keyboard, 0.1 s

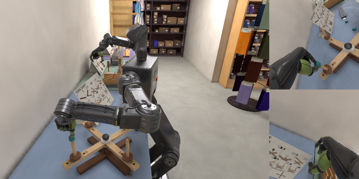R -308 396 1404, -1 100 -1, -96 -1 26, 39, tips 15 10 115, 15 84 115, 6 43 74, -10 41 66, -21 39 60. L -280 518 632, 0 100 1, 49 1 -87, 1, tips 15 -35 125, 16 -59 126, 7 -43 74, -10 -40 66, -21 -39 59. Base. Camera 772, 1 42 91, 100 -1 0

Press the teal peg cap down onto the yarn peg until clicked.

L> f3 s1
